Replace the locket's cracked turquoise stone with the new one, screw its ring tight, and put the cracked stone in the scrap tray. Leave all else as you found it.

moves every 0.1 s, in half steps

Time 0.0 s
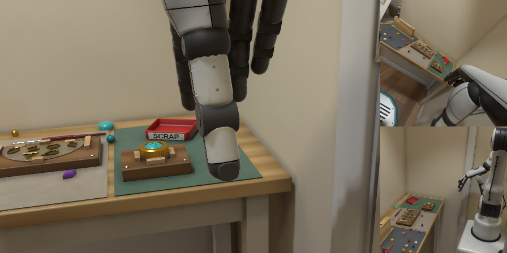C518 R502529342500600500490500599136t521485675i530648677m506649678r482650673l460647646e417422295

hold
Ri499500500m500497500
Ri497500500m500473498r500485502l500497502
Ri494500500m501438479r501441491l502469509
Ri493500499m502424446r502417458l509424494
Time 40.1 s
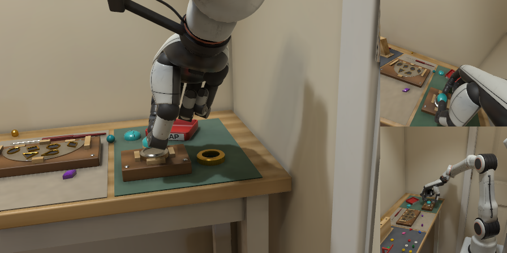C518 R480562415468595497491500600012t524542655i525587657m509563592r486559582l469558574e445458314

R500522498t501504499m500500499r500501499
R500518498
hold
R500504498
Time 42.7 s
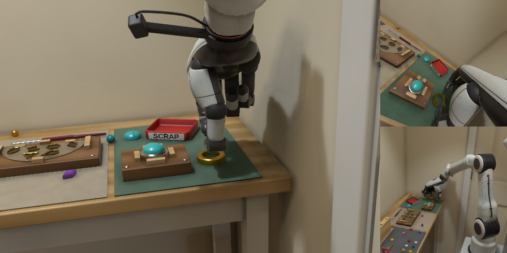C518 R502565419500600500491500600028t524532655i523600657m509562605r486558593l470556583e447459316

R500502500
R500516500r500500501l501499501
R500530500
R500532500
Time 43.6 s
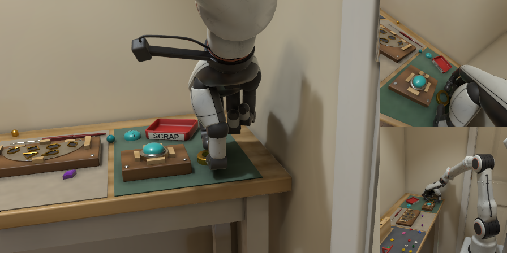C518 R502572420500600500491500600028t524532655i523600657m509562605r486557594l470555585e449460318

Rt501508500i501494500
hold
Ri501494500
Rt499500499i500498499m500500499r500500499
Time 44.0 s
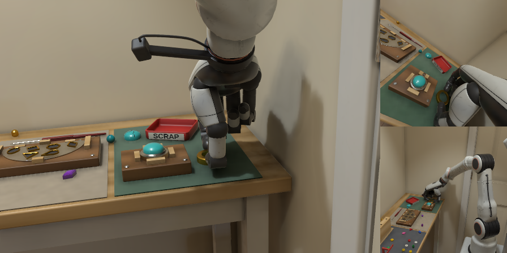C518 R502572420500600500491500600020t524537656i524596657m509562605r486557594l470555585e449460318

Rt500502498i501496498m500500496r500500496l500501497
R500498498m500500495l501500496
R500486498t501504499i501496499m500500495r500500496l501500496
R500472500i500496499m500500496r500500496l501501496
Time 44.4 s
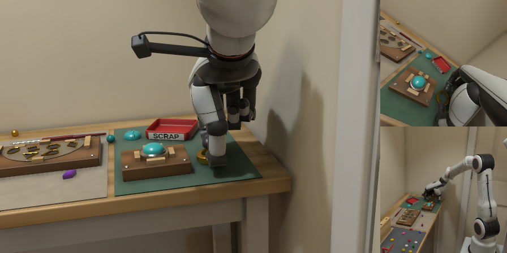C518 R502570420500600500491500600020t524537655i525595656m509562600r486557590l470556580e449460318

R500458500t500505499m500500496r500500496l500501496
R498456498m500500496r499500496l500501497
R498470498t500506498m500500496r499501496l500501497
Ri501495498m501500496r500501496l500501497
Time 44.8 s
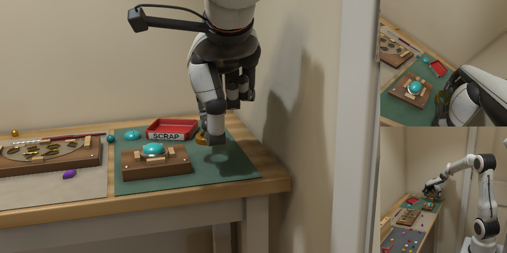C518 R502563420500600500491500600020t524537655i524595657m509562594r486558584l470557576e447459315

R500498498m501500496r500501496l500501497
Rm500501496r500501497l500501497
hold
Rm500502498r499502498l500501499
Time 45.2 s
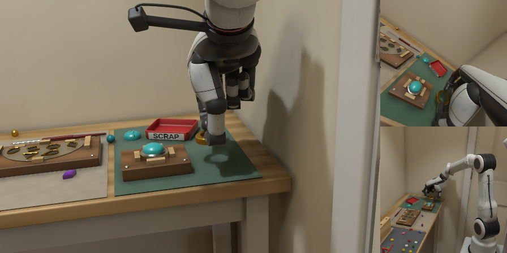C518 R502563419500600500491500600021t524537655i524595657m509563590r486558581l469559573e447459315

R493490497
R480474494
R457470490r500502499
R434480484
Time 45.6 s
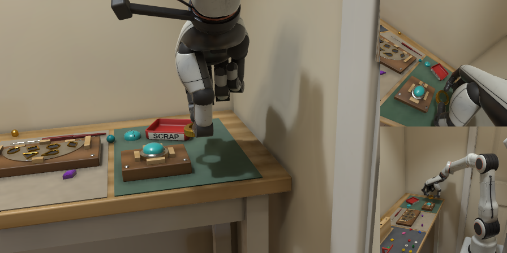C518 R496559418500600500491500600021t524537655i524595657m509564589r486561580l469559572e443458312

R421494481
R427500480
R444504485
R464510491
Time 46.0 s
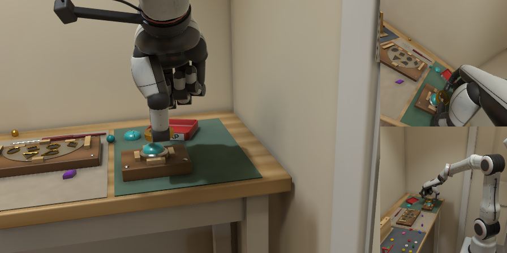C518 R482559415501600500491500600021t524537655i524595657m509564589r486561579l469559572e435456304

R481512496
hold
hold
R500500498
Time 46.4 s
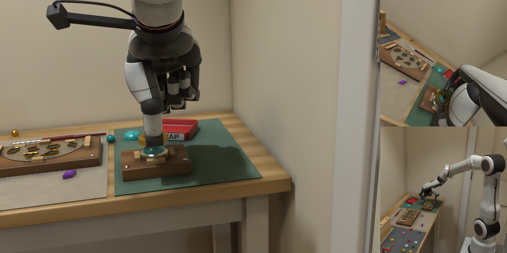C518 R481560414500600500491500600021t524537655i524595657m509564589r486561579l469559572e434456303

R500500498
R500504498
R500514500
R500520500
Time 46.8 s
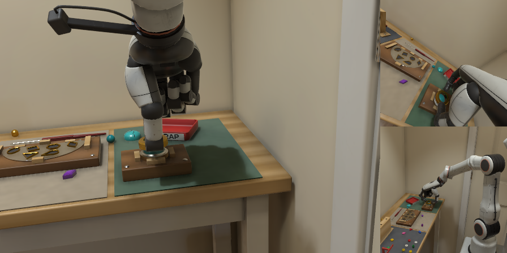C518 R481563414500600500491500600021t524537655i524595657m509564589r486561579l469559572e435456304

R502520500
R500512498500508500500
R500506498500524502500
R500504498500534500500
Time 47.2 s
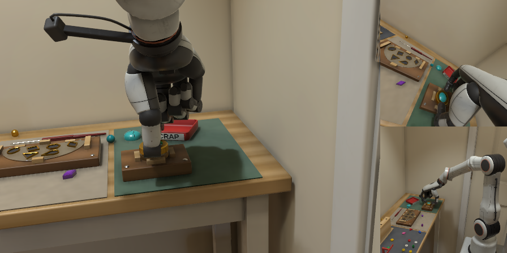C518 R481564414499600500502500600022t524537654i524595656m509564589r486561579l469559572e434456304

R500504498500538500500
R498506498500538500500
R497506496500538498500
R498504498500536498500
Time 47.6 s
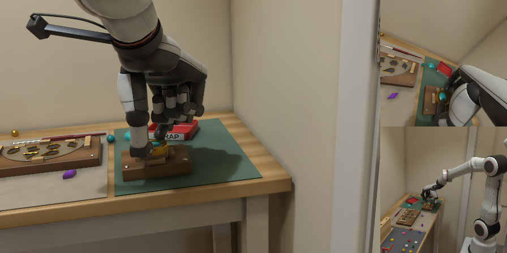C518 R481564414499600500530500595021t524537654i524595656m509564589r486561579l469559572e431455299

R498504498500532498500
R500504498500530500500
R500504498500532500500
R500504498498532498500
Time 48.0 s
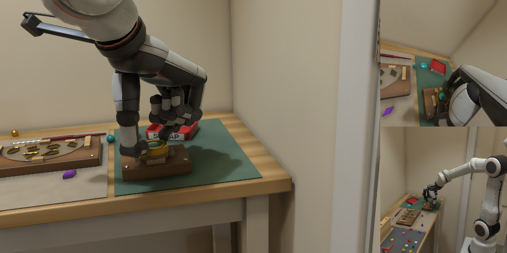C518 R481564414499600501552500586021t524537654i524595656m509564589r486561579l469559572e430455297

R500504498498524498500t501503500i500498500
R500502500500512498500t500499500i500499500
Ri500501500
R500500500t500498500i500502500
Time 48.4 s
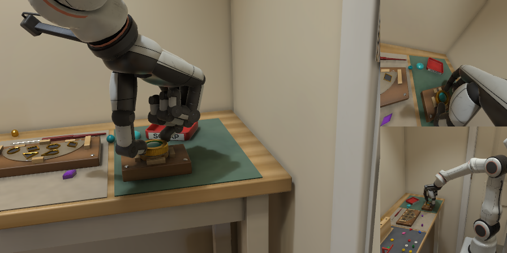C518 R481565414500600500559500581023t524536654i524596656m509564589r486561579l469559572e429455297

Rt500497500i500503500
R500496498t499497500i499504500
R500492498i499504500m500498506r500498505l501498504
R500486500m500497510l500498504
R500486498m500497511r500497509l501497508
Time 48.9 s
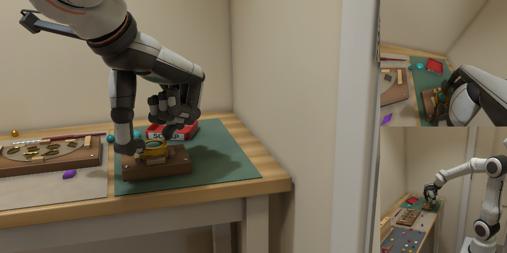C518 R481563414500600500559500581027t523533654i523600656m509562595r486559583l469558575e429455297

R496490493m499500509r500499506l500499505
R494496489m499501506r500500505l501500504
R491500487r500500503l501500502
R494504491m500500502r500500503l501500502
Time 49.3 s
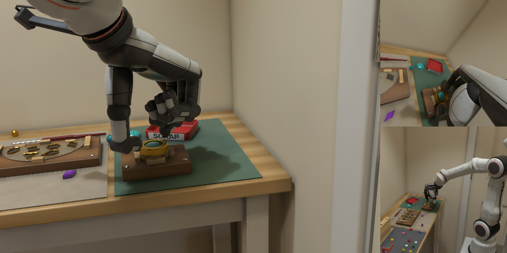C518 R479562412500600500559500581027t523532654i523601656m508562604r486558590l469556581e428455294

R497508496l500500502
R500508498r500499502l500500502
Rr500499502
R500502498i500500501l501499501
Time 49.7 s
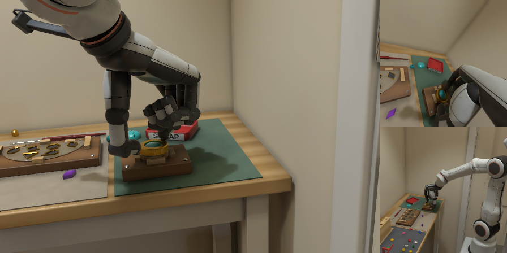C518 R479563411500600500558500581027t523532654i523600656m509562605r486557594l470556584e428455294

hold
hold
R512504489498496500500i500501501
R522504479498494500500
R519506470500492500500
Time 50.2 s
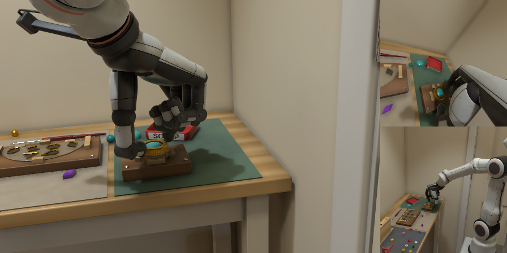C518 R482563409500600500556500583027t523532654i524600656m509562605r486557594l470555584e428455293

R505506464500490500500
R491504465498492500500i499501502
R479504474498492500500i499501502
R470506483498490500500
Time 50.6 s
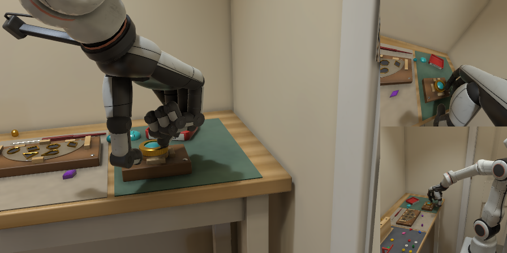C518 R479563403501600501550499586027t523533654i523601656m509562605r486557594l470555584e424456287

R467506496498490502500
R470506512498492502500
R474506523496492501500
R486506531496490501500
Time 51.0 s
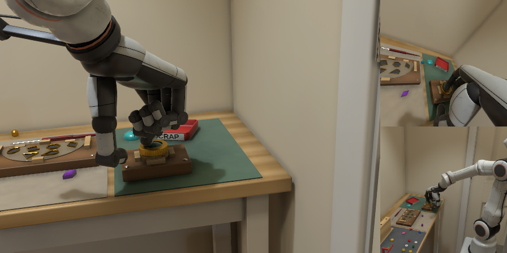C518 R474563406501600500545499589027t523532654i523600656m509562605r486557594l470555584e425456287

R498506533498490502500
R514506530500492502500i499503502
R525506526500492500500
R533506512498490500500
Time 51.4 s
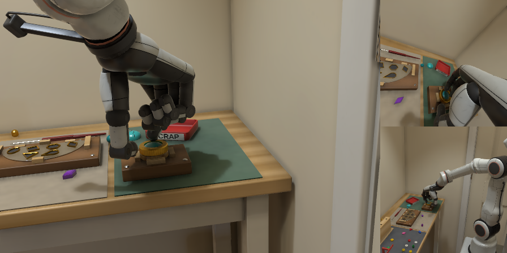C518 R477563412500600500539499592027t523532654i523599656m509562605r486557594l470555584e428455294

R537504501498490502500i499504502
R534506487500492500500
R528506476500492500500i499504502
R516506466498492500500
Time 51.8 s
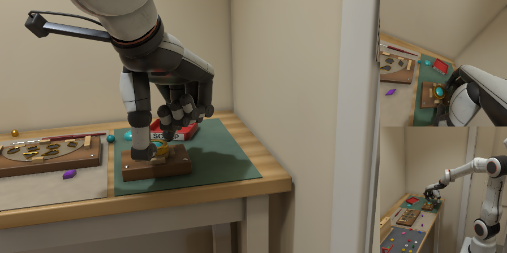C518 R484563409500600501532499595028t523532654i523602656m509562605r486557594l470555584e429455296

R505506462498492500500
R489506465498492500500
R478508472498490500500
R469508486498490500500i500500501
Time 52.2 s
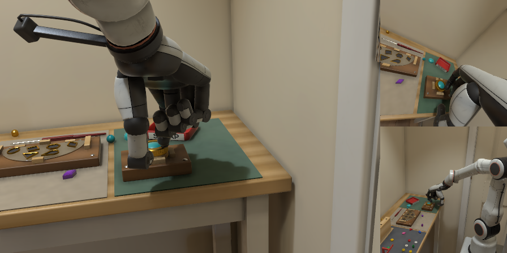C518 R482563402500600502526498596028t523532654i523602657m509562605r486557594l470555584e425455291

R465508497496490501500i500500501
R468506512496490501500
R476506523496492501500i499500501
R488506531498492500500
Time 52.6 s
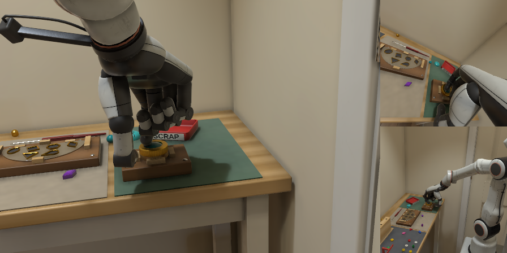C518 R476563406501600500520499598027t523532654i523601656m509562605r486557594l470555584e426455290

R500506533498490502500
R512506530498490502500
R523506524500490500500
R533506514500490500500i499503502
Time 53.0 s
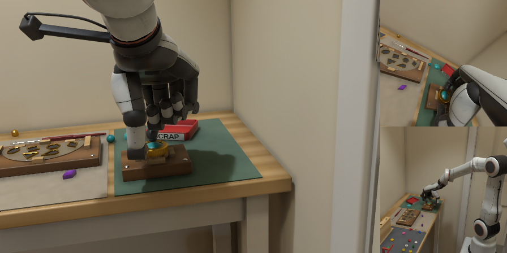C518 R479563412500600500513500599026t523533654i524599656m509562605r486557594l470555584e430455297

R537504501500492500500i499504502
R534506487500492500500
R526506477498492500500i499504502
R516506468498492500500
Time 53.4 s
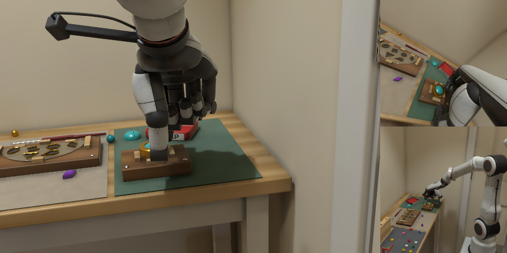C518 R486563409499600501507499600028t523533654i523602656m509562605r486557594l470555584e432455300

R505506464498492498500
R491506467498492498500
R479508474498492500500
R469508486498490500500i500500501
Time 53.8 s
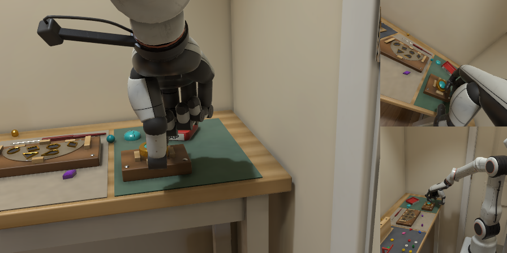C518 R483563403500600502501498600028t523533654i523602657m509562605r486557594l470555584e429455296

R465506497496490501500
R468506512496490501500
R476506523496490501500
R488506531498490500500
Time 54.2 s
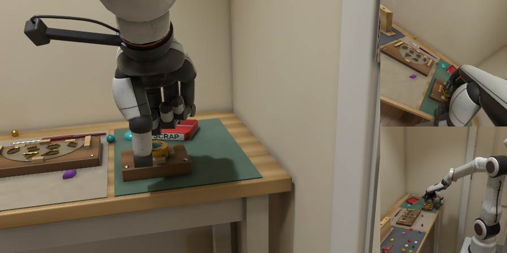C518 R478563406500600500494500600026t523532654i524599656m509562605r486557594l470555584e429455296

R500506531498492500500
R504504520
R502506510500498500500i499505503
Ri498506503
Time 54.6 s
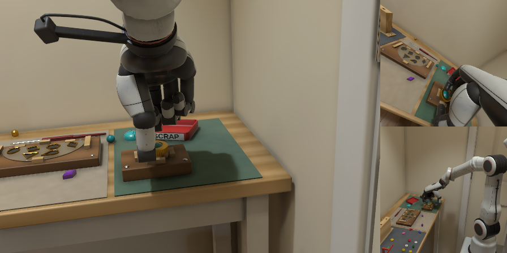C518 R478564409500600501491499600026t523533654i524598655m509562605r486557594l470555584e432455300

Ri498506503
R500504500i498507503
R502500502
R503496506i498507503
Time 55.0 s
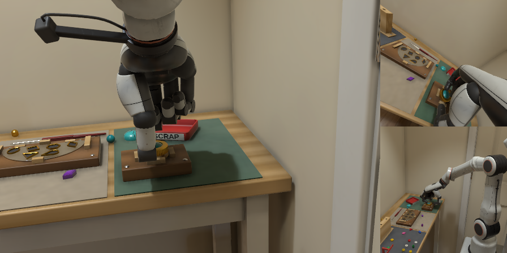C518 R478563409500600501491499600028t523533654i523602657m509562605r486557594l470555584e432455300

R507496515
R509498523
R509502523i500498499
R508504519i501495498
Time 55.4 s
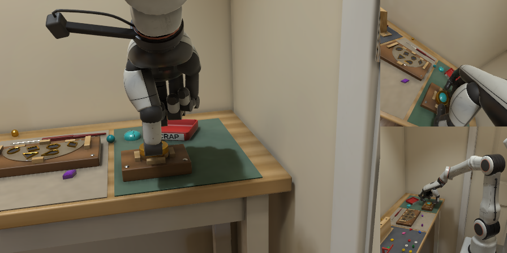C518 R480563414500600500491500600029t523533654i523605658m509562605r486557594l470555584e434456304

R504506509
R502504502
R500504498
R500504498
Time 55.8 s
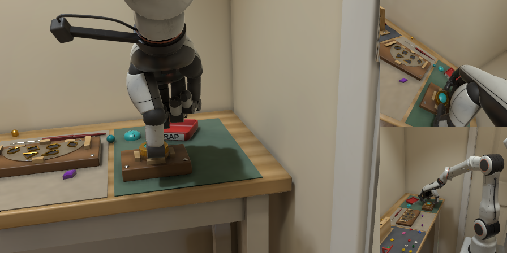C518 R481565415500600500491500600027t523533654i523601657m509562605r486557594l470555584e435456305

hold
hold
Rt500501500i500498499
Rt501503500i501496499
Rt501504500i501495500
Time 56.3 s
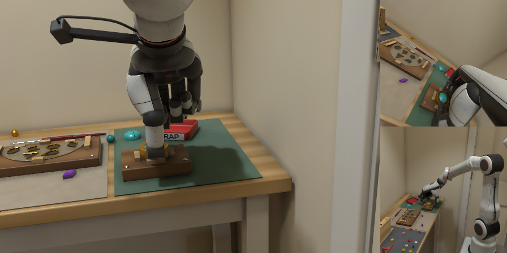C518 R481565415500600500491500600024t523534654i524598656m509562605r486557594l470555584e435456305

Rt501506500i500495500
Ri500495500
Rt500499500i500495500
Rt500501499i500498499
Rt500503498i500497498m500500497r500500497l500501498
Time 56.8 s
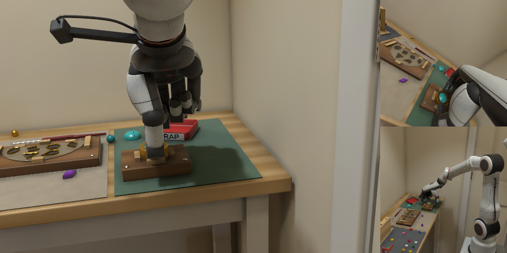C518 R481565415500600500491500600021t524535655i524594656m509562605r486557594l470555584e435456305

Rm500500496r500500496l500501497
R500500500500502500500t501506499i501496499m500500496r500500496l500501497
R500500500500508500500m500500496r500501497l501500497
R500500500500520500500t501507499i501495499m500500496r500501497l501500497
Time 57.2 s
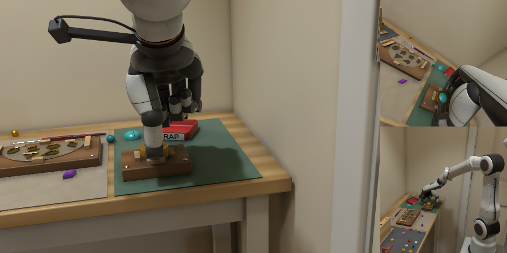C518 R481565415500600500495500600021t524536655i525594656m509562600r486558589l470556580e435456305

R500500498500532500500m500500496r500501497l500501497
R498500498500536500500t501508498i500494498m500501497r500501497
R498502498500536498500
R500502498500536498500t502509497i501493497m500501498r499501497l501500498
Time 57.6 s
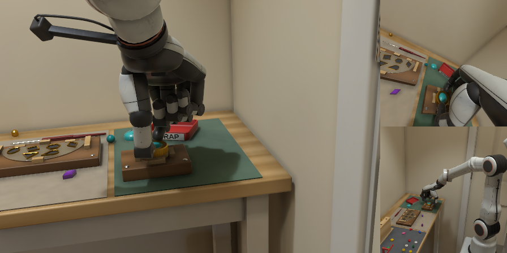C518 R481565414499600500522500598021t522536655i524594656m509563596r486559586l469557578e432455301

R500502498500536500500
R500502498500534500500t502510497i501492497m500500497r499501497l500501498
R500500500500532498500t503511497i501491497l500501498
R500500500500532498500m500500497r500501498
